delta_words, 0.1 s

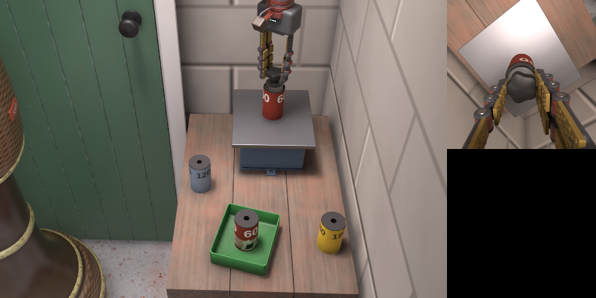R 118 712 1018, 0 100 -1, -82 1 57, 38. Camera 976, -1 69 72, 100 1 0

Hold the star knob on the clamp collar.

R right 0 tipaway 1 cw 29 tipright 1 close 12
